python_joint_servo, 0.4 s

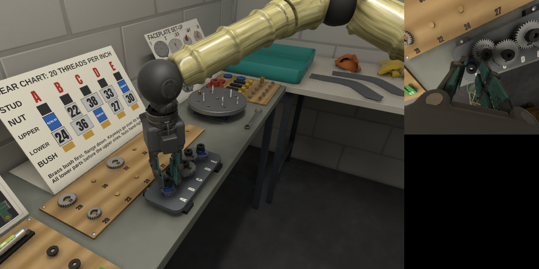R joints 109 22 69 98 -74 -74 101, 727 47 77, 0 0 -100, -49 -87 0, 28. Torso joints 564. Camera 356 402 509, 51 -67 -53, -79 -61 1
arm.servo_j([1.898, 0.376, 1.198, 1.715, -1.292, -1.292, 1.758])
arm.gripper.move(0.028)
torso.move(0.564)

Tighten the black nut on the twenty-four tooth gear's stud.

arm.servo_j([1.893, 0.374, 1.191, 1.714, -1.297, -1.283, 1.757])
arm.gripper.move(0.000)
